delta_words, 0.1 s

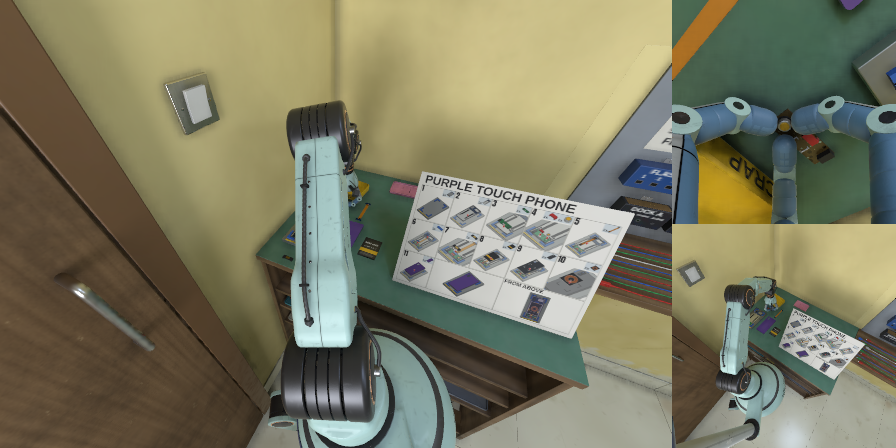R 29 595 740, 0 100 0, -99 0 13, 13, tips 0 -14 132, 13 7 133, -12 8 132. Base. Head -97 43. Camera 599, 0 68 73, 100 0 0

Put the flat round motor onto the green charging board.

R right 0 tipaway 0 close 3t500503500i497499500m502499500 B500500500
